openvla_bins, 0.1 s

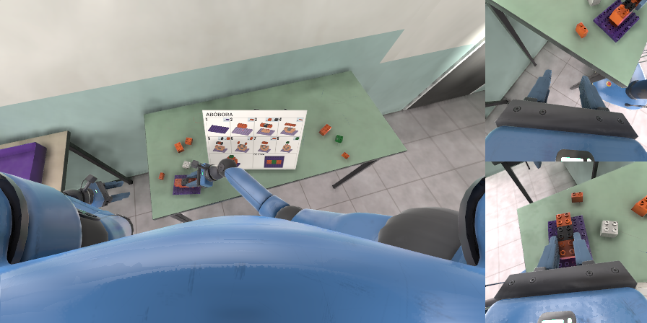R -236 88 881, -79 28 54, -4 -91 41, 30. L -528 124 859, 52 -8 85, 63 71 -32, 55. Base. Camera 891, 0 -41 -91

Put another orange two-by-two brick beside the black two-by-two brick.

128 128 127 128 128 128 0 128 128 128 128 128 128 150 128 128 128
